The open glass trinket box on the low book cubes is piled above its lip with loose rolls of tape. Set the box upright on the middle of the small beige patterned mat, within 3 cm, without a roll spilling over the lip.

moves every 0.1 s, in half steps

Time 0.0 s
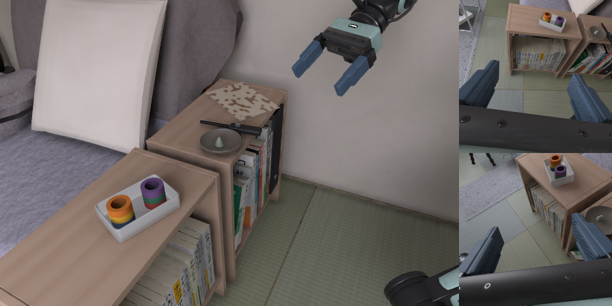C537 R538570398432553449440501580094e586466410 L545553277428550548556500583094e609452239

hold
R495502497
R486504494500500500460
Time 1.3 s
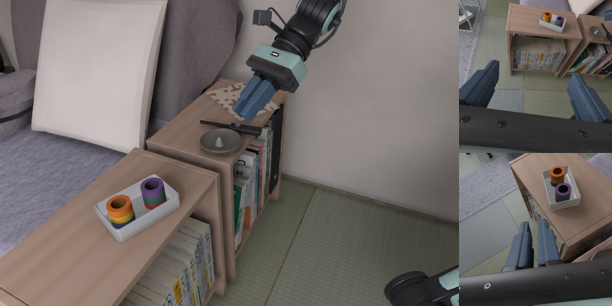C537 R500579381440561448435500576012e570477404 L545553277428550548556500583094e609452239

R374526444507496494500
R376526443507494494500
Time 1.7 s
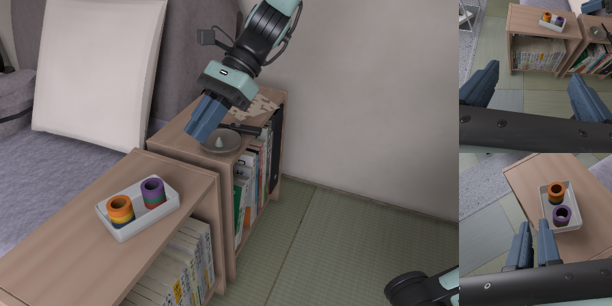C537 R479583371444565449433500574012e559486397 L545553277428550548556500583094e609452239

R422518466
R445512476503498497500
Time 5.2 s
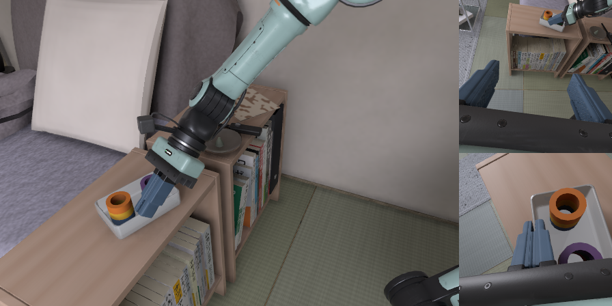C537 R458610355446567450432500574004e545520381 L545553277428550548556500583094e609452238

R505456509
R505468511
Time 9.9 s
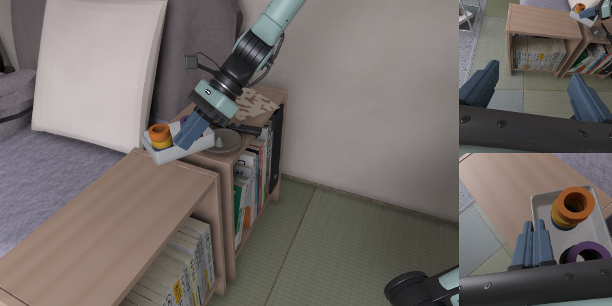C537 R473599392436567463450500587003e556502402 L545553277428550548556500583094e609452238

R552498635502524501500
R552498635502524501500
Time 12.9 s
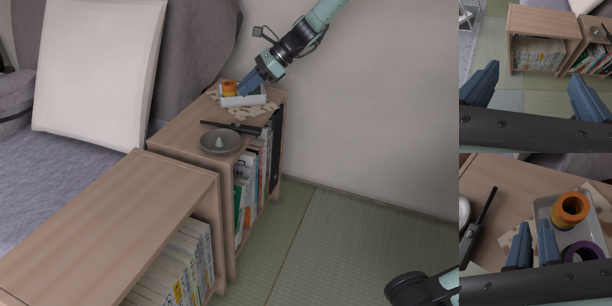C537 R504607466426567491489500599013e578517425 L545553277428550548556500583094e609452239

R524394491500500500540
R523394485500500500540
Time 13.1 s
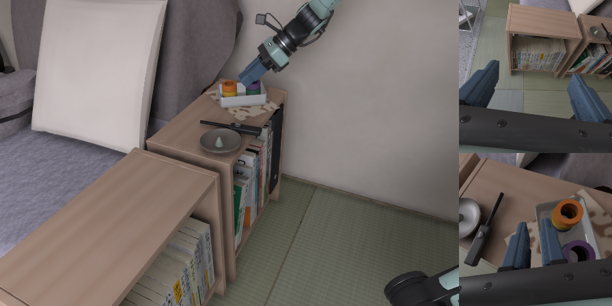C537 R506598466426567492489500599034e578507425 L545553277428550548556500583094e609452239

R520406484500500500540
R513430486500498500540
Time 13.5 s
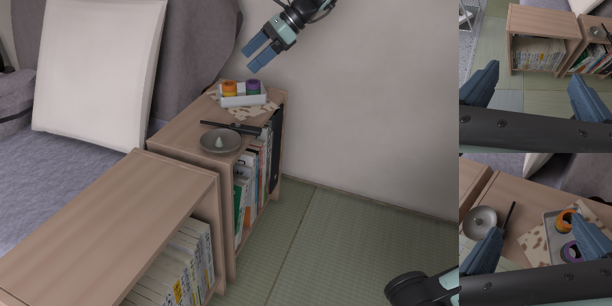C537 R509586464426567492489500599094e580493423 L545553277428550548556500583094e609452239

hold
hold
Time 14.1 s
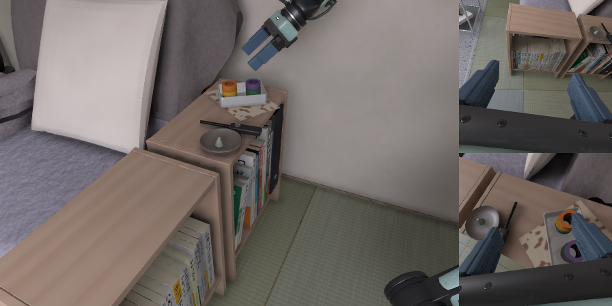C537 R509584463426567491488500599094e581492423 L545553277428550548556500583094e609452238

hold
hold
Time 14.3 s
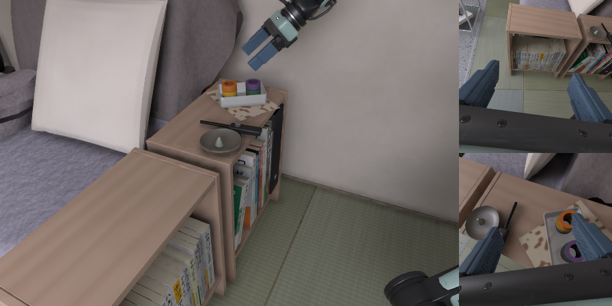C537 R509584463426567491488500599094e581492423 L545553277428550548556500583094e609452238

hold
hold
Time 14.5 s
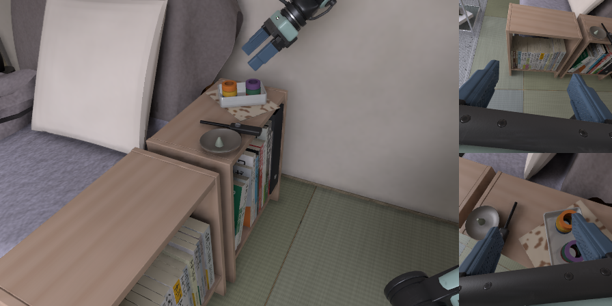C537 R509584463426567491488500599094e581492423 L545553277428550548556500583094e609452238

done
